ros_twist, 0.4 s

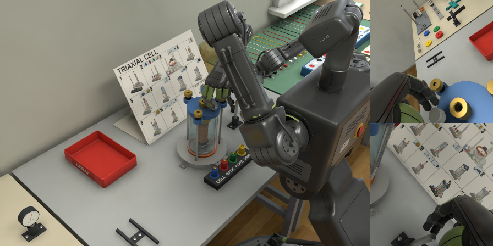R 387 -132 103, 0 0 -100, 94 34 0, 21, tips 15 29 124, 24 65 126, 7 65 125, -10 40 66, -22 39 59. L 339 75 241, -2 3 -100, 14 -99 -3, 27, tips 14 -26 124, 24 -68 125, 6 -67 125, -10 -40 66, -22 -39 59. Base. Camera -288 909 965, 53 -59 -62, -74 -67 1

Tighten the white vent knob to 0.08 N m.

right_twist: {linear: {x: 0.000, y: 0.000, z: 0.000}, angular: {x: 0.00, y: 0.00, z: 0.00}}
right_gripper: {position: 0.020}
right_thumb: {thumb_x: 0.000, thumb_y: 0.000, thumb_z: 0.000}
right_index: {index_x: 0.000, index_y: 0.000, index_z: 0.000}
right_middle: {middle_x: 0.000, middle_y: 0.000, middle_z: 0.000}
right_ring: {ring_x: 0.000, ring_y: 0.000, ring_z: 0.000}
right_little: {little_x: 0.000, little_y: 0.000, little_z: 0.000}
left_twist: {linear: {x: 0.004, y: 0.004, z: -0.001}, angular: {x: -0.01, y: 0.01, z: -0.25}}
left_gripper: {position: 0.017}
left_thumb: {thumb_x: 0.000, thumb_y: -0.009, thumb_z: 0.000}
left_index: {index_x: -0.001, index_y: 0.018, index_z: 0.000}
left_middle: {middle_x: -0.001, middle_y: 0.011, middle_z: 0.000}
left_ring: {ring_x: 0.000, ring_y: 0.000, ring_z: 0.000}
left_little: {little_x: 0.000, little_y: 0.000, little_z: 0.000}
cmd_vel: {linear: {x: 0.000, y: 0.000}, angular: {z: 0.000}}
